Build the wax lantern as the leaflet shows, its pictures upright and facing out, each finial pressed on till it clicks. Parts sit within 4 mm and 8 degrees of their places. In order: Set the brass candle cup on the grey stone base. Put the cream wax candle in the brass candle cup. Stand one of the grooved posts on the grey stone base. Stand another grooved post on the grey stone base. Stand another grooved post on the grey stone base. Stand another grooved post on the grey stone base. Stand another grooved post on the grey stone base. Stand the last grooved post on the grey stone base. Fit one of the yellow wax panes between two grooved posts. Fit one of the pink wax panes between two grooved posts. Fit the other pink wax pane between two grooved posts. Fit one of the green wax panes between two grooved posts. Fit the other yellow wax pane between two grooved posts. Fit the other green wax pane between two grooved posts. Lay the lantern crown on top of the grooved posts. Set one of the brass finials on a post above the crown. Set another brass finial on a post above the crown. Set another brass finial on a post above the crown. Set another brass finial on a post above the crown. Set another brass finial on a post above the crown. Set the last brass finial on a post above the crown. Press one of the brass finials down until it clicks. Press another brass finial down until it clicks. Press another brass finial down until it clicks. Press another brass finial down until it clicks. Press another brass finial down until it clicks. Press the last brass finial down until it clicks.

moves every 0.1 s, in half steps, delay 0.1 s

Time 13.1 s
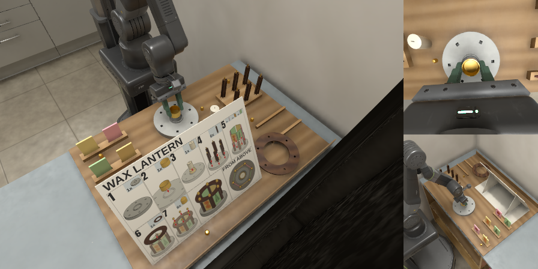C556 R478672391516596478420500439041e456534447

R502500502
hold
hold
R500508498
R500518496
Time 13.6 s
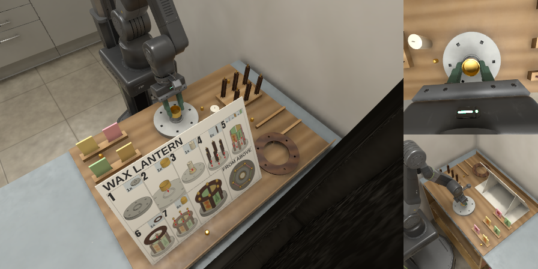C556 R478672392516596478420500439041e456534447

R500520498
R498516500
R498510502
R500508502
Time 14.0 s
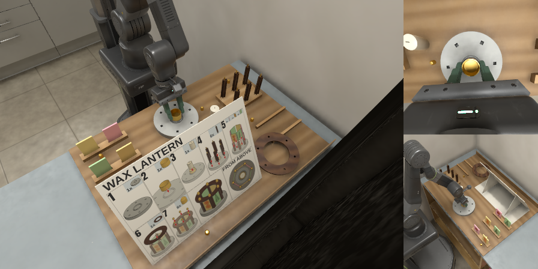C556 R478676391516596478420500439041e459537443

hold
hold
hold
R498500500500500500517
hold
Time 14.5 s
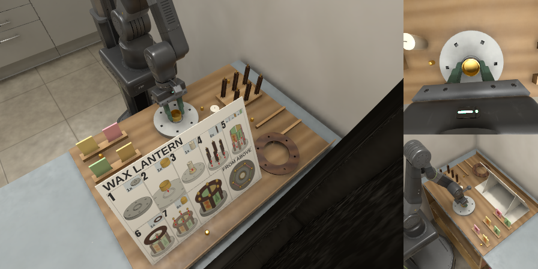C556 R479677391516596478420500439041e460537442

hold
hold
R500486502
R500466502
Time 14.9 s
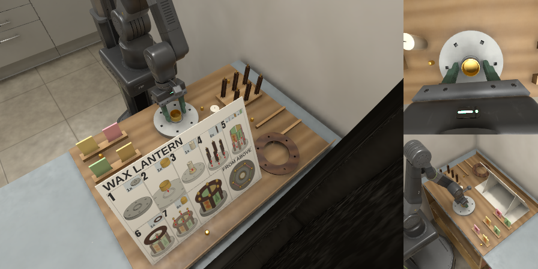C556 R478677391516596479420500439058e460537442

R524458506504500502500
R566462515512500508500
R602470522518500514496
R620474526520500518500
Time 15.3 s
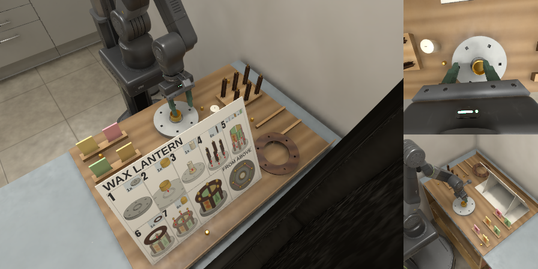C556 R488669393513598484420500439058e458534449

R618478526520500516500
R608484524520500514500
R576498517514500510500
R534516507
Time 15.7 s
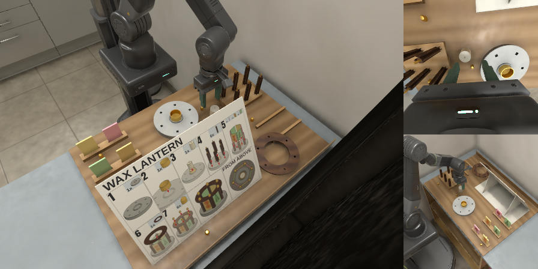C556 R513665398500600499420499440054e473539448

R506520502502500500500
R496512502
hold
hold
